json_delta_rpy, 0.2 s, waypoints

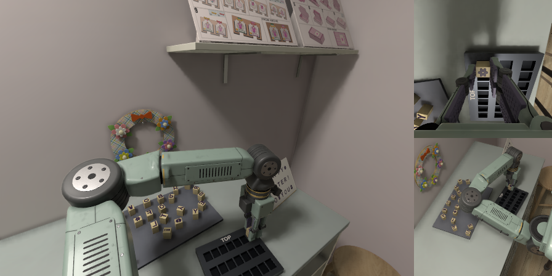R 482 -362 53, 0 0 -100, -99 12 0, 23. Base. Camera 235 -48 532, 78 -47 -41, -52 -85 0

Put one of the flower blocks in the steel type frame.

{"arm": {"position": {"x": -0.5, "y": 0.1, "z": -10.5}, "rotation": {"roll": 0.0, "pitch": 0.1, "yaw": 0.3}, "grip": 0.00}, "base": {"forward": -0.4, "left": -0.2, "turn_left": 0.0}}
